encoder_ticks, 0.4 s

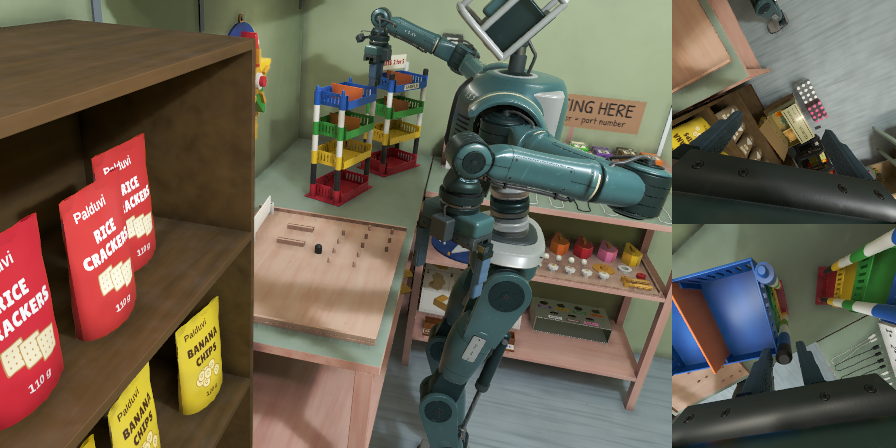R joints 114 72 -94 73 -89 110 19, 438 -535 1206, 0 0 -100, -31 -95 0, 34. L joints 90 136 -79 120 -84 99 -143, 121 559 1114, 1 0 -100, -80 61 -1, 110. Torso joints 491. Base. Camera 143 1417 1580, 18 -89 -42, -97 -23 7
3341,2869,981,2874,1040,3297,2262,34,3067,3597,1150,3408,1092,3172,417,110,491,0,0,2048

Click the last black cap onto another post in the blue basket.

3362,2848,993,2852,1036,3331,2261,34,3067,3597,1149,3408,1091,3171,416,110,491,0,0,2048
